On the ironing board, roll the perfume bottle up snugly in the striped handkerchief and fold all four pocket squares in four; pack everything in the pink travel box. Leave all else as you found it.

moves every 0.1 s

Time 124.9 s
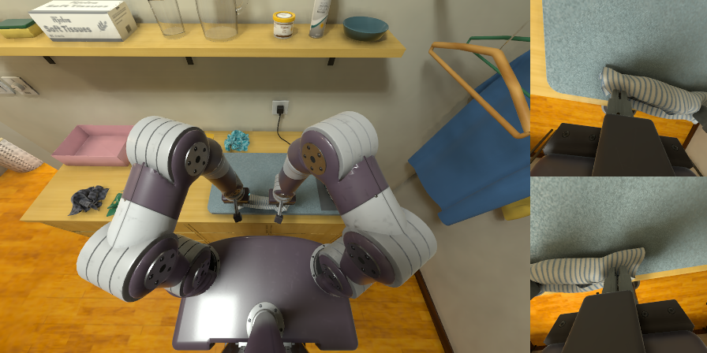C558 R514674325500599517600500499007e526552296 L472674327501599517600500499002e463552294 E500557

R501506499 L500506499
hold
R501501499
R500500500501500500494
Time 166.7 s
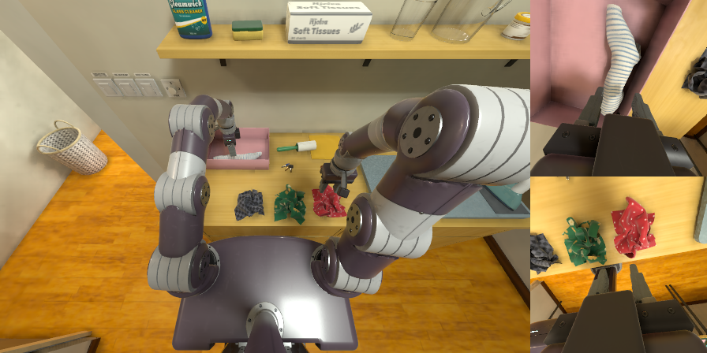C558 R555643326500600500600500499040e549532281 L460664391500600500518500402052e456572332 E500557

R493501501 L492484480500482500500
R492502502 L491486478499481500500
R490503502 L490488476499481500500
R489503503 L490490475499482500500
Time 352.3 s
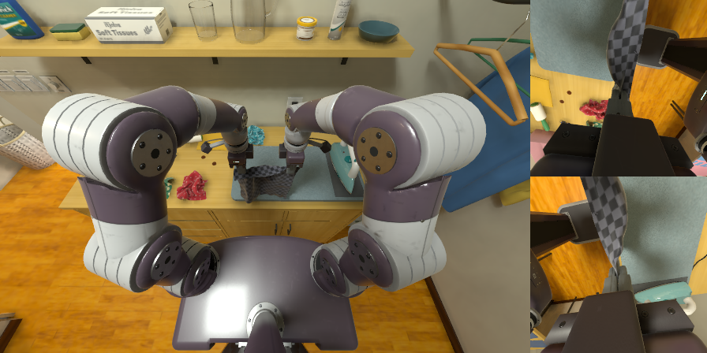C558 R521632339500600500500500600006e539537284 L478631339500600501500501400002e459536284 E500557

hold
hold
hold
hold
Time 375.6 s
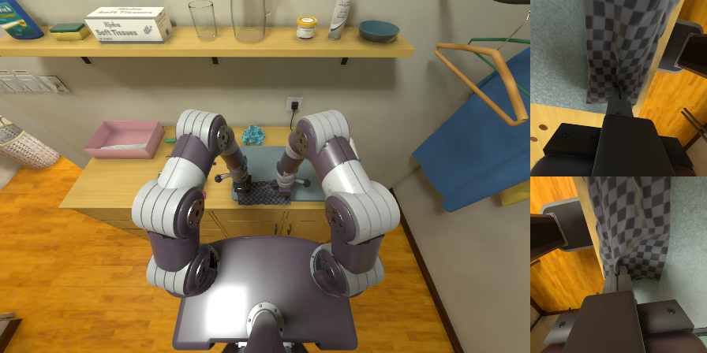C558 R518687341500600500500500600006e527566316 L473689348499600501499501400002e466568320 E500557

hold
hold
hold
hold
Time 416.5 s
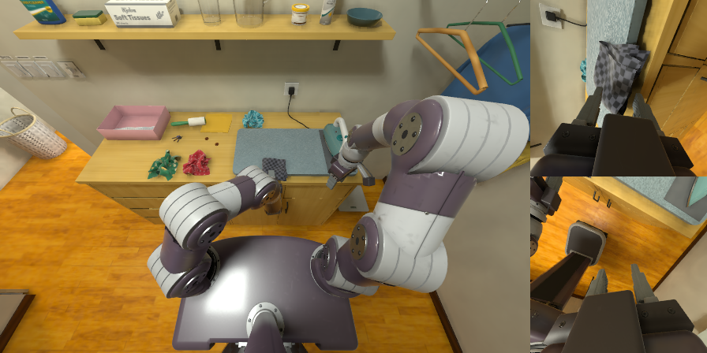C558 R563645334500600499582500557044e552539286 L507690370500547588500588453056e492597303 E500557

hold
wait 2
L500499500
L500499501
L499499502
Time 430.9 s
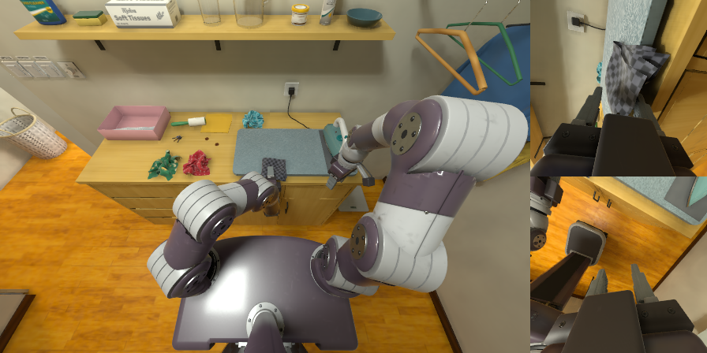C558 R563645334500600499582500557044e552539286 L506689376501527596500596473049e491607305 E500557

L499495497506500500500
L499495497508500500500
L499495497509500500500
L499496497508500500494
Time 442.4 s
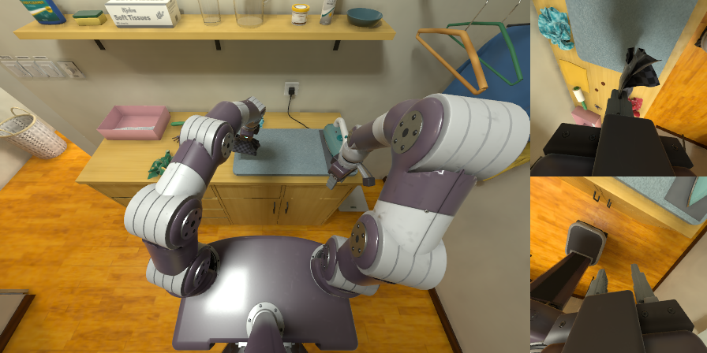C558 R563645334500600499582500557044e552538286 L473647395472590534491533406004e469567315 E500557

L473499492500501512500
L473499492500501512500
L473499492500501512500
L474499492500502512500
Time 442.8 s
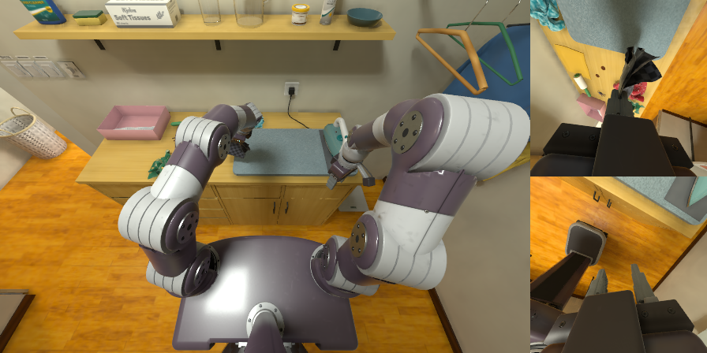C558 R563645334500600499582500557044e552538286 L462647392458584535483531406004e467567313 E500557

L475499492499503511500
L475499492499503510500
L474499492499503510500
L474499492499503510500
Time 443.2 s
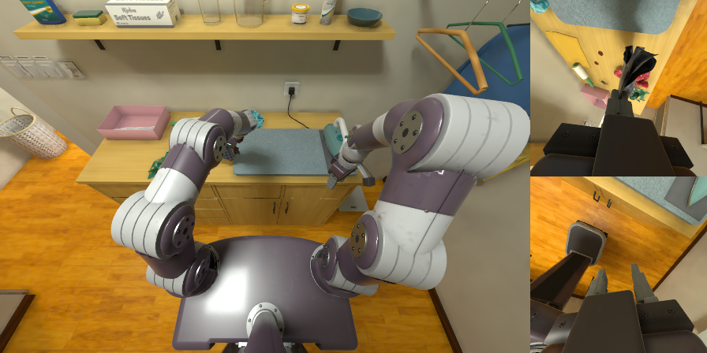C558 R563645334500600499582500557044e552538286 L451647389447577536474526407004e465567311 E500557

L475498493499504510500
L475499492499504510500
L475499492499505509500
L475500492499505508500
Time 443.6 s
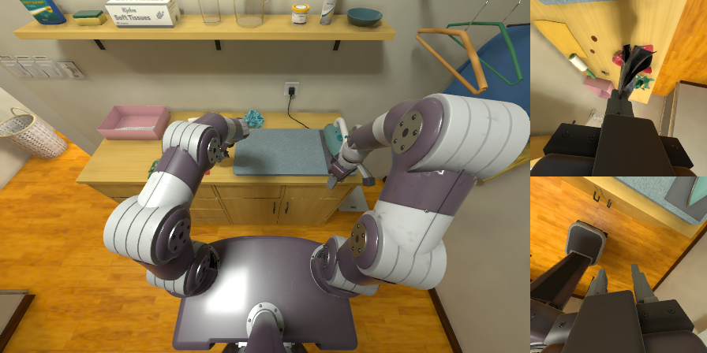C558 R563645334500600499582500557044e552538286 L441647386440570539465521409004e462566309 E500557

L475500492499505508500
L476499493498506508500
L476499493498506508500
L476499493498506507500
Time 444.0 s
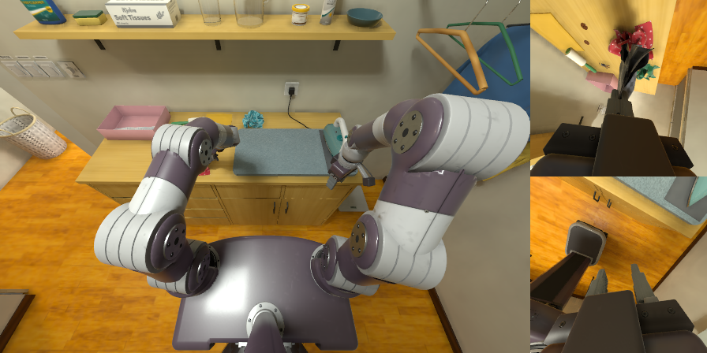C558 R563645334500600499582500557044e552538287 L430647384436564543455514412004e459566307 E500557

L476499492498506506500
L476500492498507506500
L477500493498507505500
L477499493497507505500
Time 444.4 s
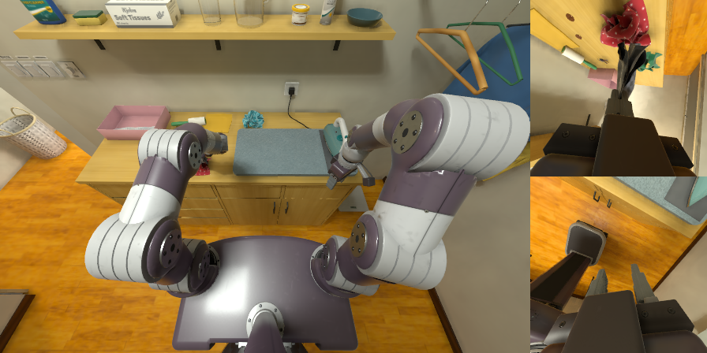C558 R563645334500600499582500557044e552538287 L420648381436560547445507417004e454565304 E500557

L477499493497507505500
L478500492497506505500
L487499495499504503500
hold
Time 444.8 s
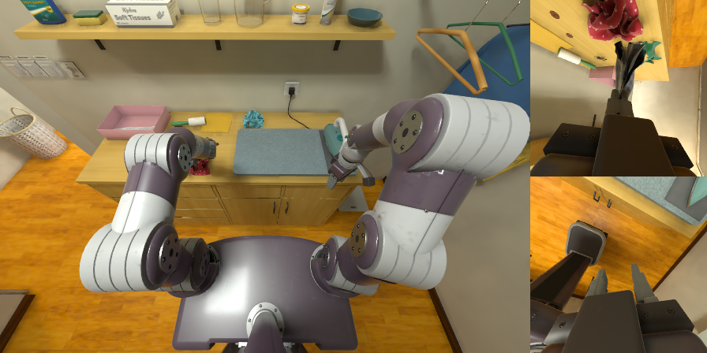C558 R563645334500600499582500557044e552538287 L412648379436558551438501422004e450565301 E500557

L500499499
L500499499
hold
hold
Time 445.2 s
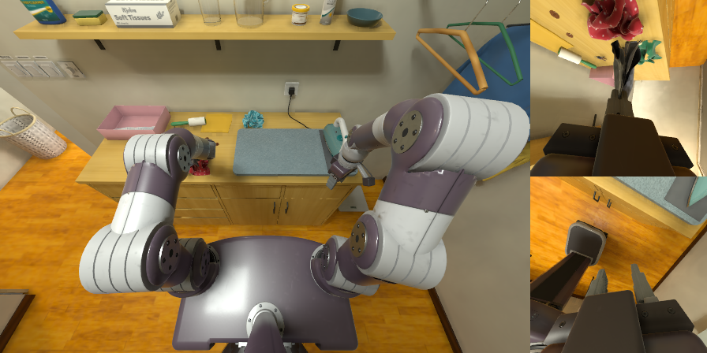C558 R563645334500600499582500557044e552538287 L412648379436558551438501422004e450565301 E500557

hold
hold
hold
hold
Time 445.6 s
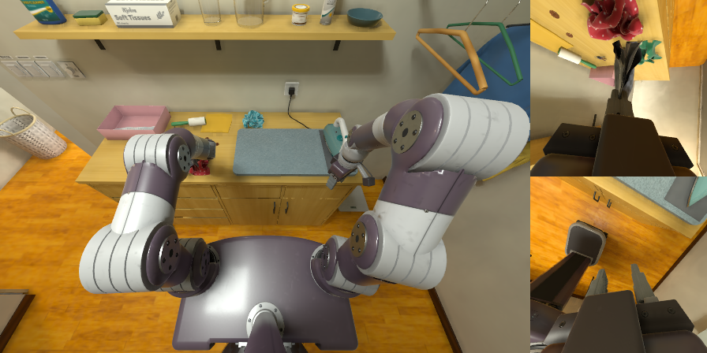C558 R563645334500600499582500557044e552538287 L412648379436558551438501422004e450565301 E500557

hold
hold
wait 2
L503499499501495496500
L506499498502489492500
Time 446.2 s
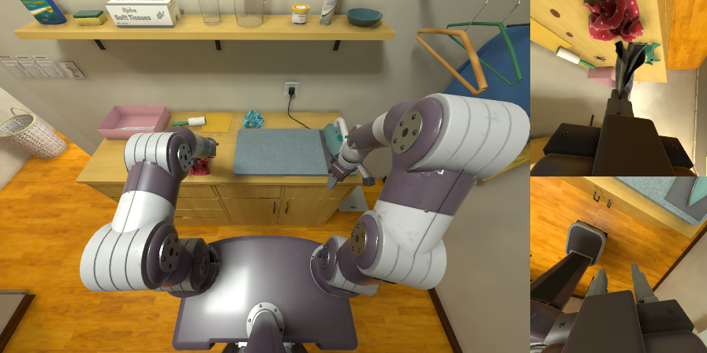C558 R563645334500600499582500557044e552538287 L413648379436560548442504419004e450565301 E500557

L507499498503487491500
L506499498503487491500
L507498498503488491500
L507499497503488490500
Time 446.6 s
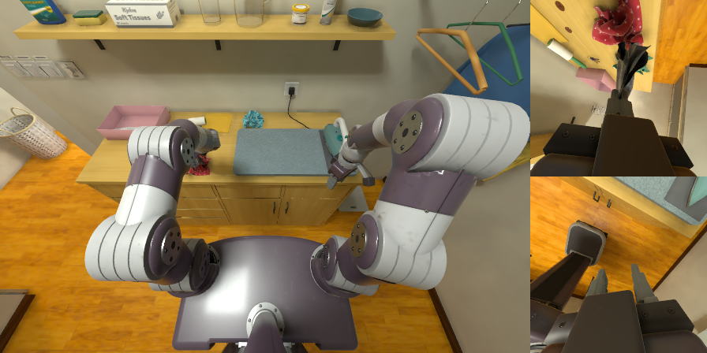C558 R563645334500600499582500557044e552538286 L416648378436567539459514410004e452563304 E500557

L507499497503487490500
L507499497503487491500
L507499498503487491500
L507499498503488490500
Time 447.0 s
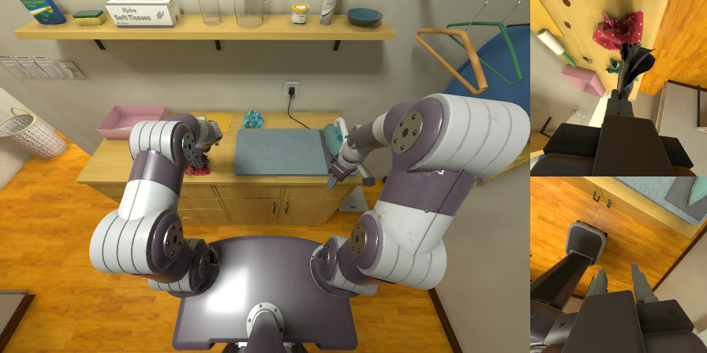C558 R563645334500600499582500557044e552538287 L418648378439574530480522405004e452562306 E500557

L508499498503488490500
L508499498503487490500
L508499498503487490500
L507499498503488490500
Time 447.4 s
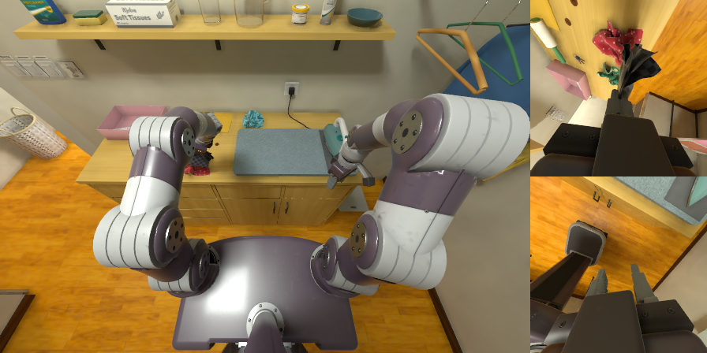C558 R563645334500600499582500557044e552538286 L422647377446581523502528404004e452561307 E500557

L508499498503488490500
L508499499503488490500
L508498499503488490500
L508499498503488490500
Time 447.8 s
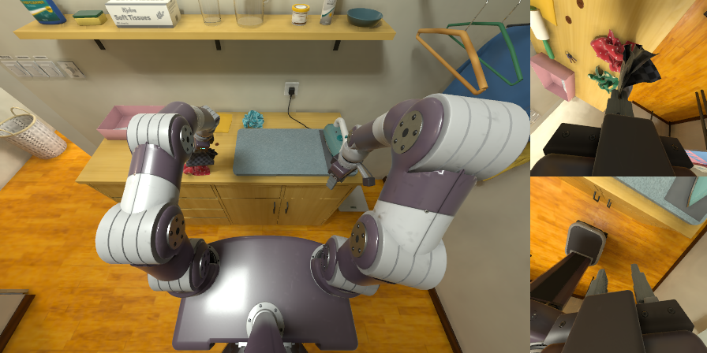C558 R563645334500600499582500557044e552538286 L425647377454587517524531408004e452560308 E500557

L508499498503488489500
L508499499503488489500e496501500
L508498499503488490500e497501500
L508498499503488490500e497499500
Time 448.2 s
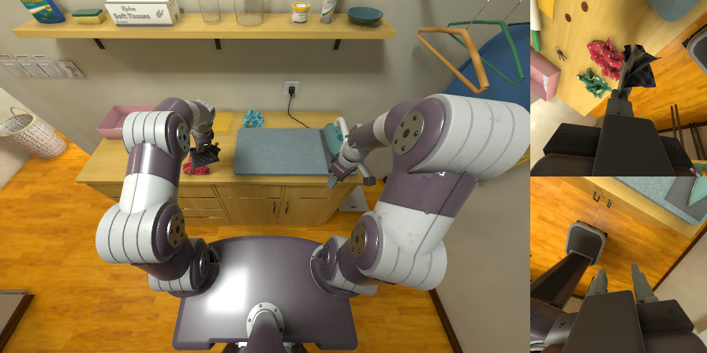C558 R563644334500600500582500557044e552538286 L429646377465593514544530415004e450559308 E500557

L509498499503488490500e497498501
L509499499503488490500e497499500
L509498499503488489500e496498499
L509497499504488489500e496498499
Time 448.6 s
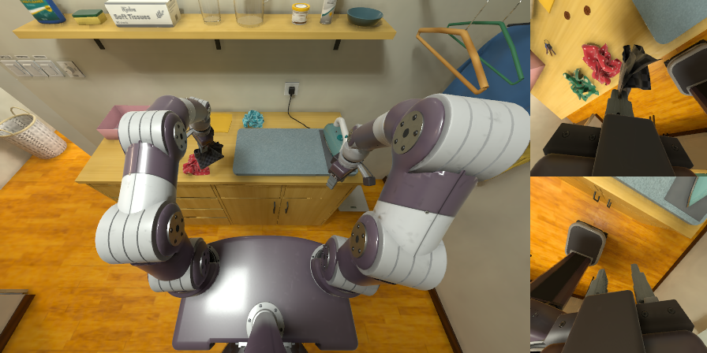C558 R563645334500600499582500557044e552538286 L433646377477597513563525426004e449559308 E500557

L508497500504488489500e496498499
L508498499503489489500e496499499
L509498500503489489500e496499499
L509498500503489489500e496499499
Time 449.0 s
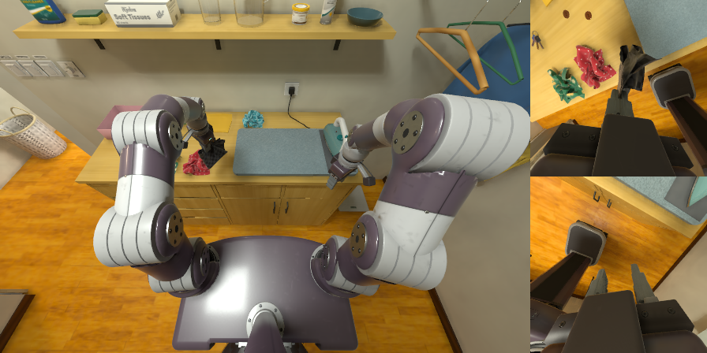C558 R563645334500600499582500557044e552538286 L437646377491598515578517440004e448558307 E500557

L508498500503488489500e496498498
L508498499503489490500e497499498
L505498499502494494500e498500499
Le499500500
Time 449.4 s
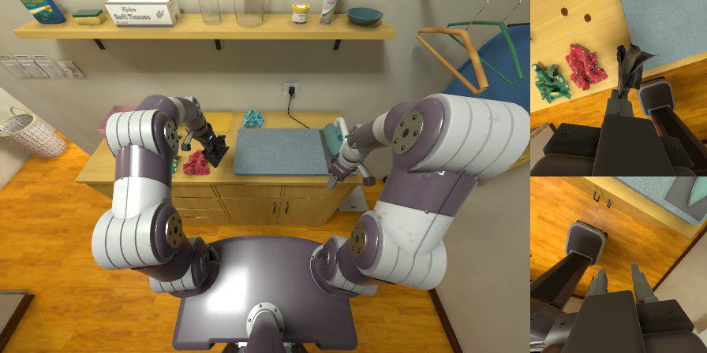C558 R563644334500600499582500557044e552538286 L439645377500598518586509450004e446557306 E500557

hold
hold
hold
hold
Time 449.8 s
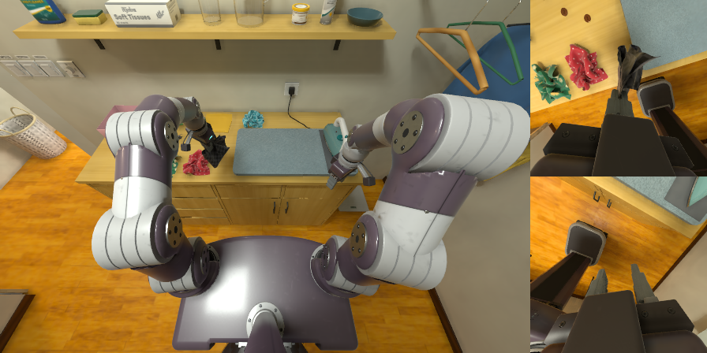C558 R563645334500600499582500557044e552538286 L439645377500598517586509450004e446557306 E500557

L501499498
hold
L501499499500499500500
L500499499
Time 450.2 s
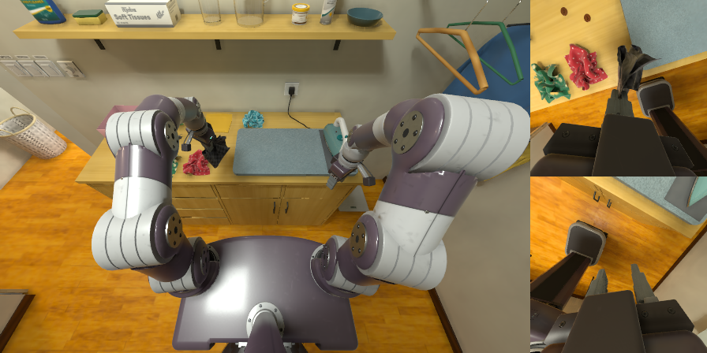C558 R563645334500600499582500557044e552538286 L440645377499598517587509451004e446557306 E500557

hold
hold
hold
hold
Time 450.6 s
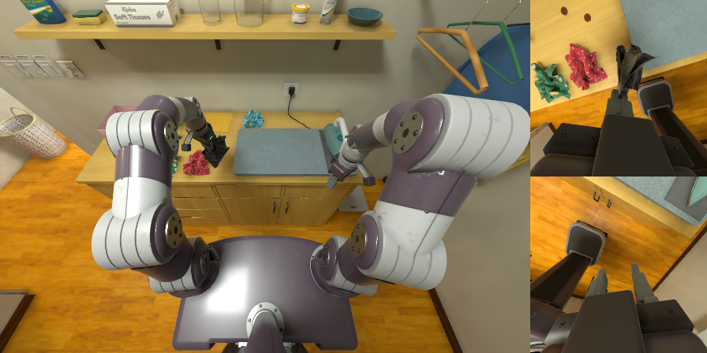C558 R563645334500600499582500557044e552538286 L440645377499598517587509451004e446557306 E500557

L503499499500493498500
L506499500500486497500
L507499500501483497500
L507499500501483497500
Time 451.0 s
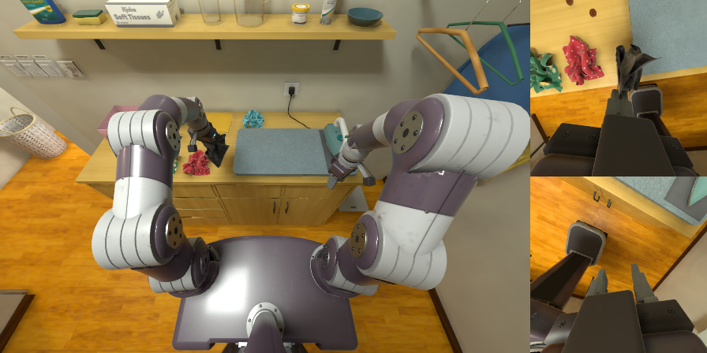C558 R563645334500600499582500557044e552538286 L442645377500598518595506469004e447557306 E500557

L507499499501483496500
L506499500501483496500
L506499500501484496500
L506499500500484496500
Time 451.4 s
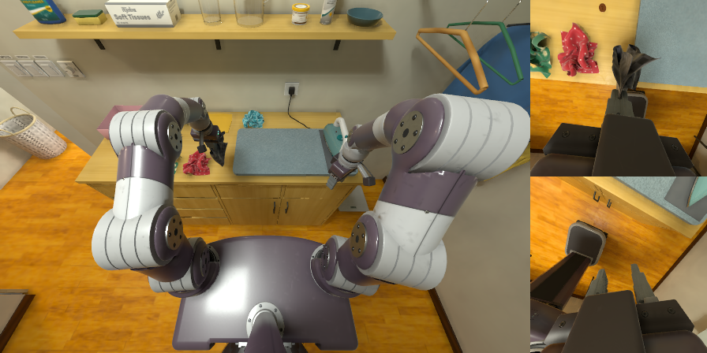C558 R563645334500600499582500557044e552538286 L445645378501598519600501493004e448557306 E500557

L506499500500483496500
L506499500501483497500
L506499500501483497500
L505499499501483496500
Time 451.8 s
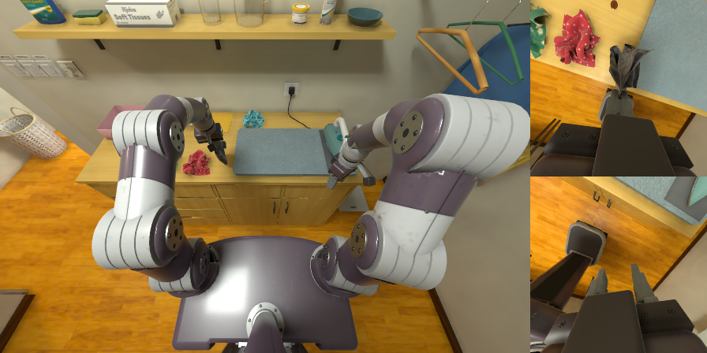C558 R563645334500600499582500557044e552538286 L447645378500598520598496519004e449556306 E500557

L504500499501483496500
L504499500500483496500
L504499500500483497500
L504499500501484497500
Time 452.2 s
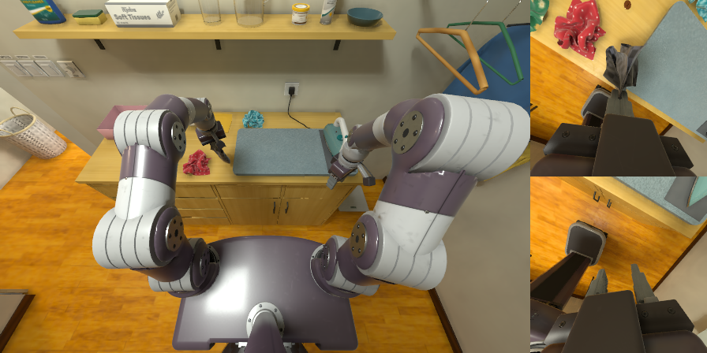C558 R563645334500600499582500557044e552538286 L449645379500598520590491543004e450556306 E500557

L504499500501484496500
L504499500501483496500
L504499500500483496500
L504499500500483496500
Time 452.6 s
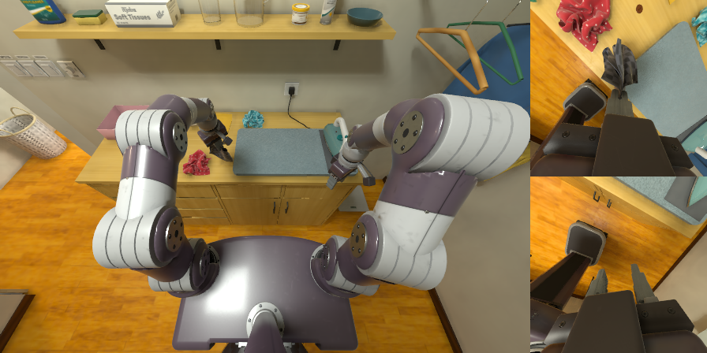C558 R563645334500600499582500557044e552538286 L451645379501598521575486564004e451556306 E500557

L503499500501483496500
L503499500501483496500
L503499500501483496500
L503499500501484496500
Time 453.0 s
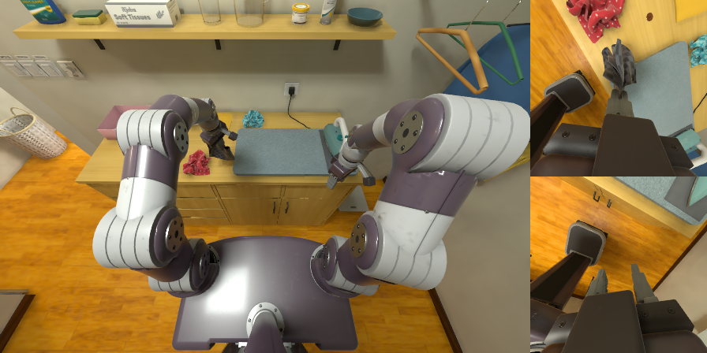C558 R563645334500600499582500557044e552538286 L452645380501597522556481581004e451556306 E500557

Re500499500 L503499500501484496500e501504499
L503499500500483496500
L503499500500483496500
L502499500501483496500
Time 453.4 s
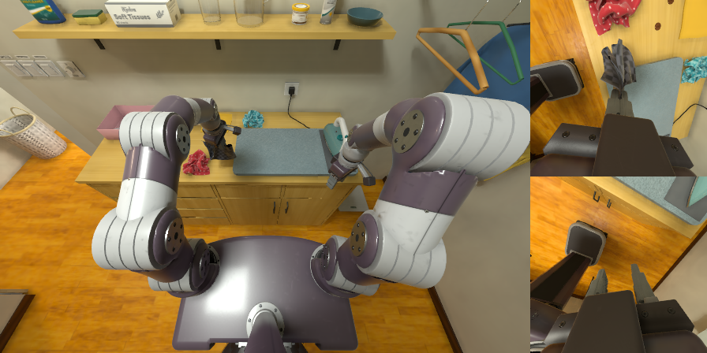C558 R563644334500600500582500557044e552538286 L453645380501597523532478592004e452557305 E500557

L502499500501483496500
L502499500501483496500
L502499501501483496500
L502499500501485496500
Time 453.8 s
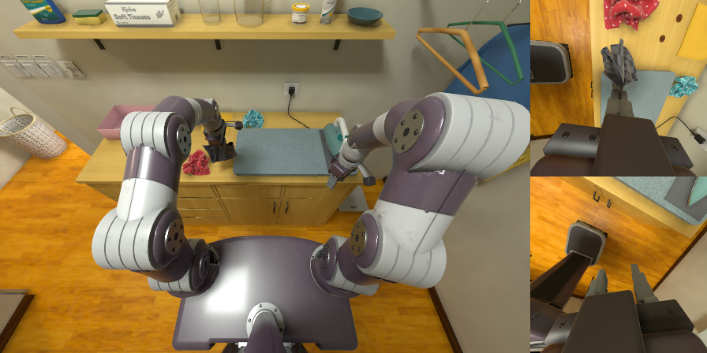C558 R563644334500600499582500557044e552538286 L454645381500597524507476597004e452557305 E500557

L501499500500491498500
L500499499500497499500
hold
hold
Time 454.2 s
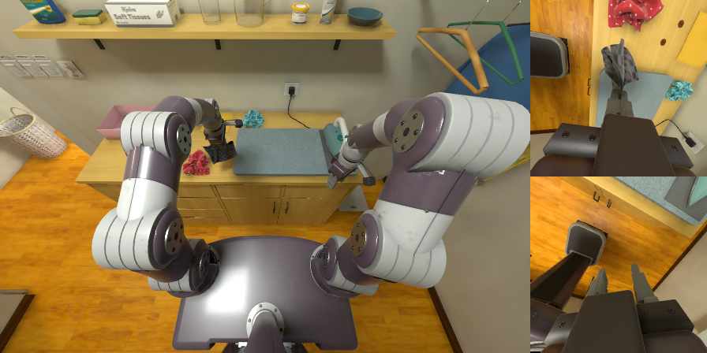C558 R563644334500600499582500557044e552538286 L454645381501597524501476597004e452557305 E500557

hold
hold
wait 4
B500501500
B502505500
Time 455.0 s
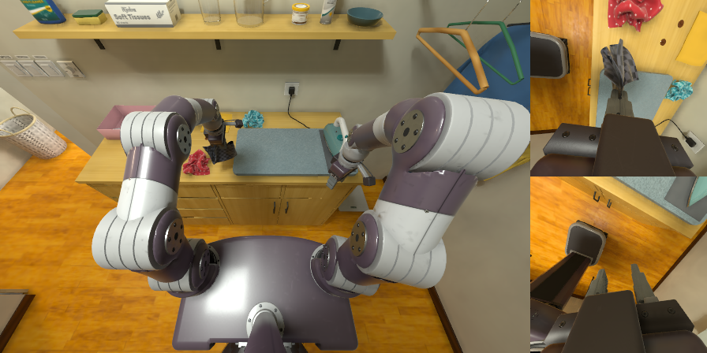C558 R563645334500600499582500557044e552538286 L454645381501597524501476597004e452557305 E500557

L499499499500499500500 B504511500
B506517500
B508523500
B511529500
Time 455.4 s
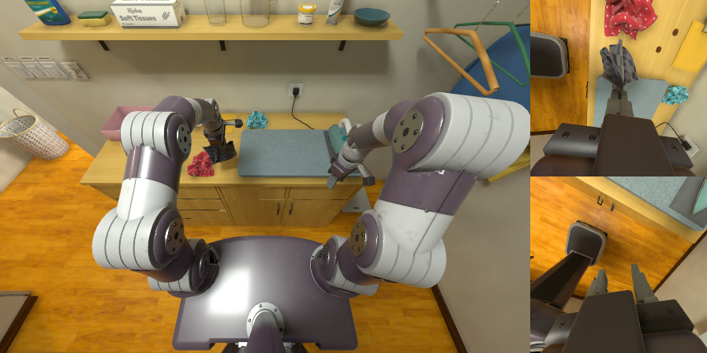C558 R563645334500600500582500557044e553538286 L454645381500597524501476597004e453557305 E500557

B513534500
B515539499
B516544499
B518550500
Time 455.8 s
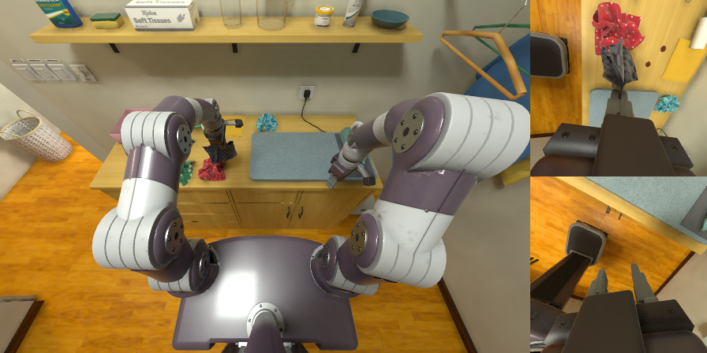C558 R563645334500600499582501557044e554538286 L454645381500597524501476597004e454557305 E500557

B519554500
B521558500
B522561500
B524564499
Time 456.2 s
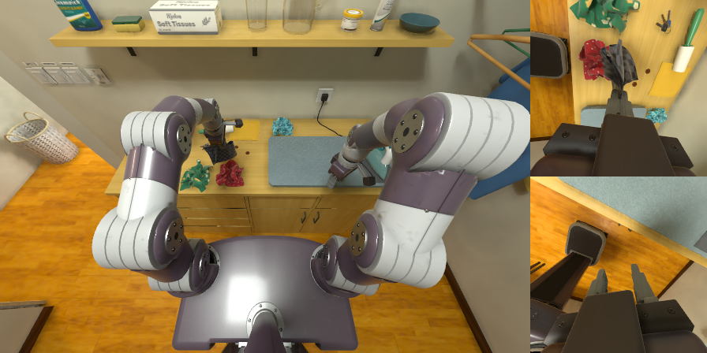C558 R563644334500600499582500557044e555538285 L454645381500597524501476597004e455557304 E500557

B524565499
L500499499 B525567500
B525569500
B525570499
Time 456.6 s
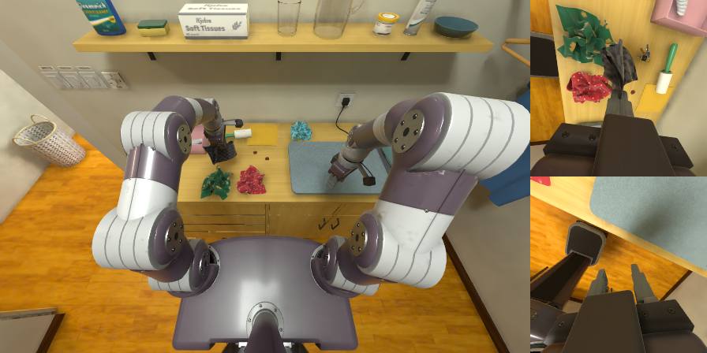C558 R563645334500600499582500557044e555538285 L454645381500597524501476597004e456557304 E500557

B525570499
B526570500
B525568500
B525568500
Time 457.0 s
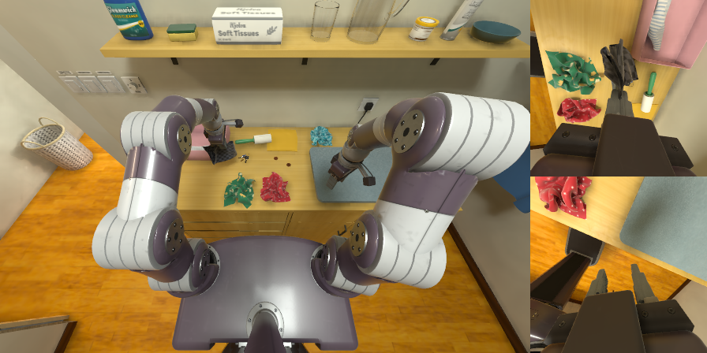C558 R563644334500600499582500557044e556538285 L455645381500597524501476597004e456557304 E500557

B524565499
B523563499
B522560500
B521557500
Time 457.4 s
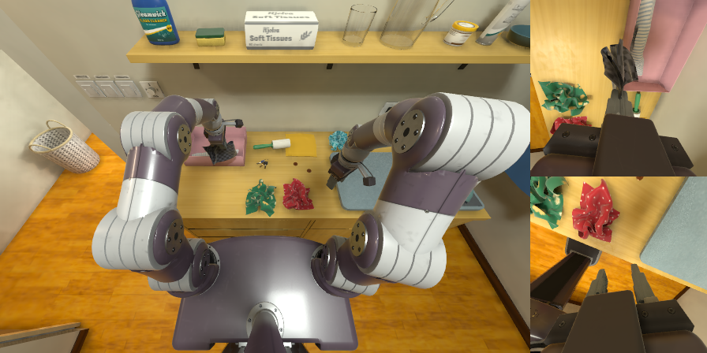C558 R563644334500600499582500557044e556538285 L455645381500597524501476597004e456557304 E500557

B519552500
B517548500
B516544500
B514538499
